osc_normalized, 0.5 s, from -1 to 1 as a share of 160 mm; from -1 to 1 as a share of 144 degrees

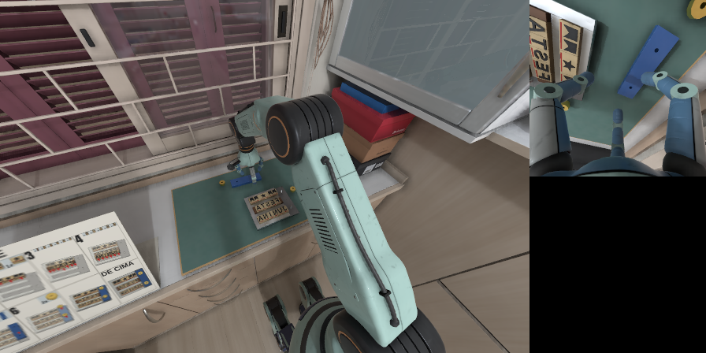R 559 19 93, -3 -7 -100, 99 -15 -2, 75, tips 0 -46 147, 40 23 147, -39 23 146. Base. Camera 49 179 685, 60 -26 -75, -40 -92 0

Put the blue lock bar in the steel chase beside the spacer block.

[0.283, 0.106, -0.211, 0.027, 0.001, 0.027, -0.06, 0.000, 0.000, 0.000, 0.000, 0.000, 0.000, 0.000, 0.000, 0.000, 0.000, 0.000, 0.000]
